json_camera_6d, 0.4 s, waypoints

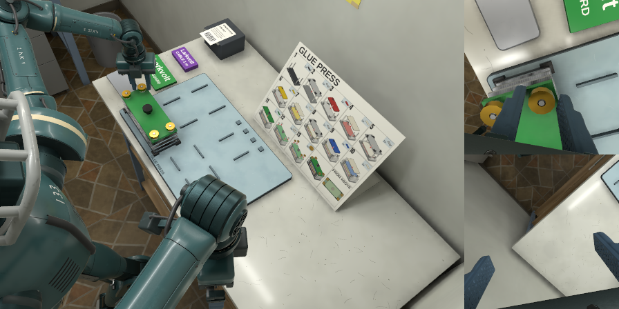R -29 175 623, -4 55 84, -7 -84 54, 110. L -292 -222 1267, -4 55 83, 100 -2 6, 35. Base. Camera 1054, 4 -55 -84
{"right": {"position": [-0.029, 0.175, 0.623], "rotation": [-0.996, 0.040, -0.074, -0.074, -0.836, 0.544], "gripper": 0.110}, "left": {"position": [-0.292, -0.222, 1.267], "rotation": [-0.048, -0.835, 0.548, 0.998, -0.019, 0.057], "gripper": 0.035}, "base": [0.000, 0.000, 0.000]}

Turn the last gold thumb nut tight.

{"right": {"position": [-0.029, 0.175, 0.623], "rotation": [-0.996, 0.040, -0.074, -0.074, -0.836, 0.544], "gripper": 0.110}, "left": {"position": [-0.291, -0.222, 1.267], "rotation": [-0.041, -0.835, 0.548, 0.998, -0.014, 0.054], "gripper": 0.021}, "base": [0.000, 0.000, 0.000]}
